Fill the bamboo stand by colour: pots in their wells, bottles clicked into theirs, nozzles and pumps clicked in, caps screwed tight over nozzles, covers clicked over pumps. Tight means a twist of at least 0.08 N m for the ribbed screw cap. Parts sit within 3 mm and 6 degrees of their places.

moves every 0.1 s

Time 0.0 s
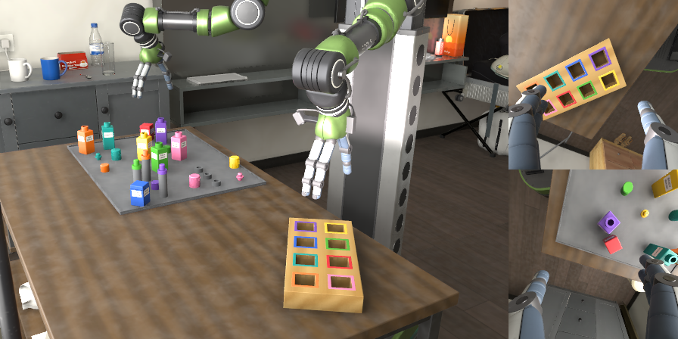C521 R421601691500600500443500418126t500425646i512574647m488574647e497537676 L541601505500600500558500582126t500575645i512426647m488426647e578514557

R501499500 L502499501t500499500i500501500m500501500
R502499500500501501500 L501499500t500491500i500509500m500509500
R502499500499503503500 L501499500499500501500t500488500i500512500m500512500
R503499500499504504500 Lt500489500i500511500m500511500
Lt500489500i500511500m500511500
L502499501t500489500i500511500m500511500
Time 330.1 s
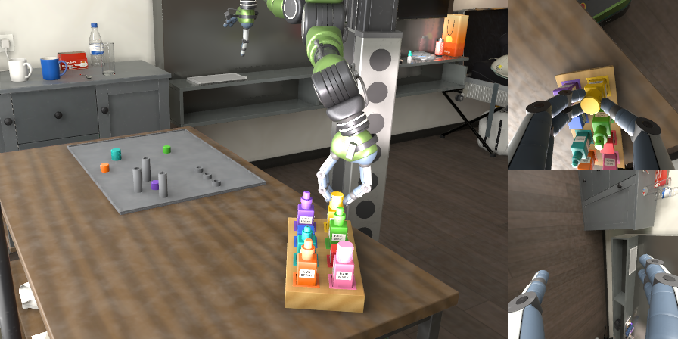C521 R483573794467577554459437566126t500425646i512574647m488574647e539536704 L548615515482598509588520458019t500518645i512481646m488482646e544538601

L499501499499566500500t500487495i500510496m500511496
L498500499499559500500t500488496i500510497
L499500500499549500500
L499500500499531500500
L500500501500515501500
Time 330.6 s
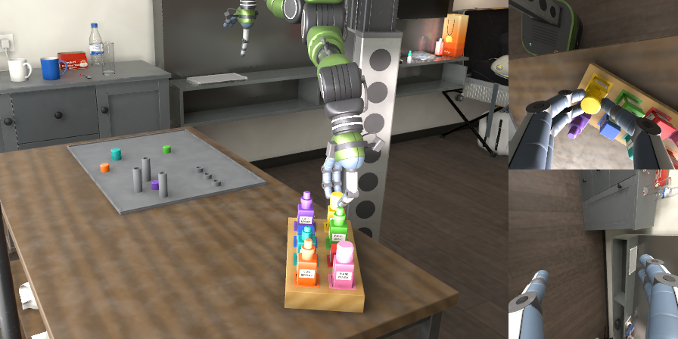C521 R483573794467577554459437566126t500425646i512574647m488574647e539536704 L547615514495598518529519406019t500518645i512481646m488482646e544538605

L500500501500505501500
Lt500488496i500509497m500510497
L501500501500500500500t500489496
Lt500492498i500507498m500507498
Lt500497499i500502499m500503499
L500499501500498500500t500501500i500499500m500499500
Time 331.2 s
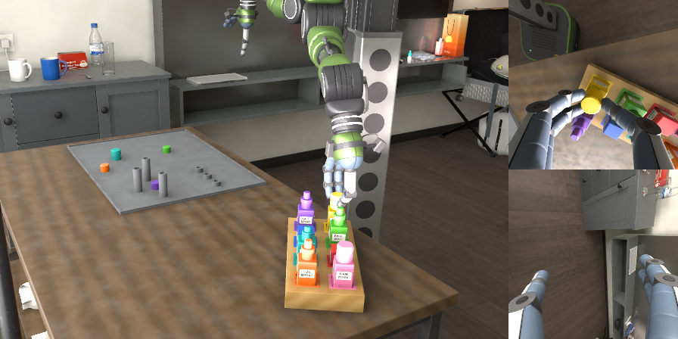C521 R483573794467577554459436566126t500425646i512574647m488574647e539536704 L547615514495598519525519405020t500519645i512481646m488482646e544538605

L501499501500485500500t500502500i500498500m500498500
L501499502500470500500t500503500i500497500m500497500
L502499502500453501500t500504500i500496500m500496500
L502499502500442500500t500506500i500495500m500495500
L502499501500435500500t500504500i500497500
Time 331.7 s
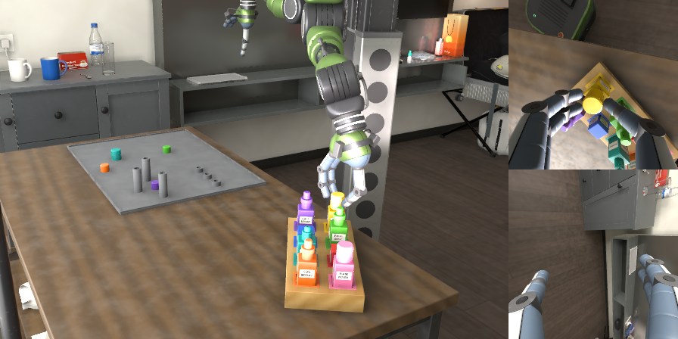C521 R483573794467577554459437566126t500425646i512574647m488574647e539536704 L547614515486598514566520428030t500524645i512476646m488477646e544538604

L502499501500433500500
L501499501500432500500t500501500
L501499502500432500500
L500499503500433500500
L500499502500433500500
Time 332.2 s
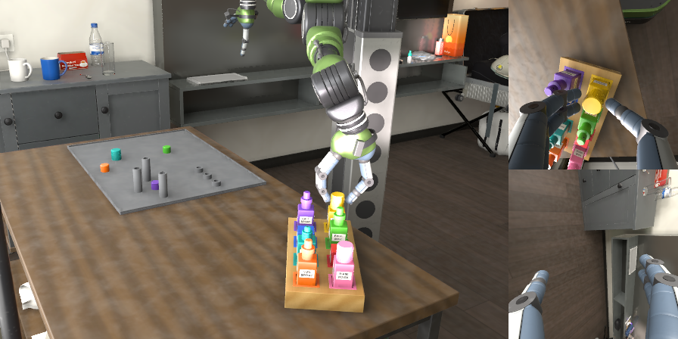C521 R483573794467577554459436566126t500425646i512574647m488574647e539536704 L547614516480598495596520519034t500526645i512475646m488475646e544537599

L500499502501433500500
L500499502501433500500
L499499502501433500500
L499499501500433500500
L499499501500433501500
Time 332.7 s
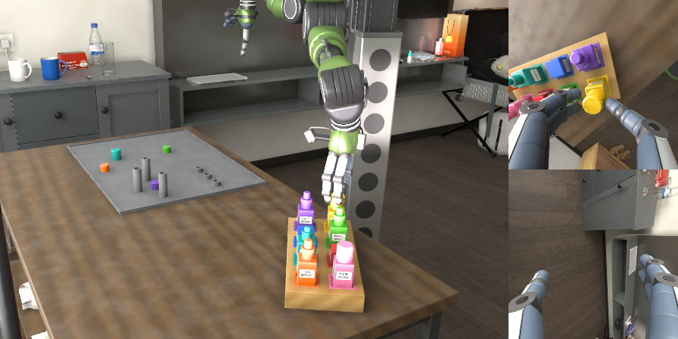C521 R483573794467577554459436566126t500425646i512574647m488574647e539536704 L547614516494598481534520592035t500527645i512475646m488475646e544537594

L499499501500433501500
L499499501500433501500
L499499500500432500500
L499499500500432500500
L499499499500432501500
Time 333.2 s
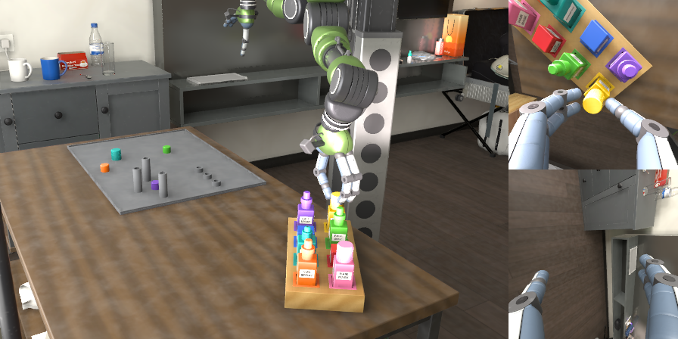C521 R483573794467577554459436566126t500425646i512574647m488574647e539536704 L547614515513598484439521576035t500527645i512475646m488475646e545537595

L499499499500433501500
L499499499500433501500
L500499499500433501500
L501499499500433501500
L501500499500433500500
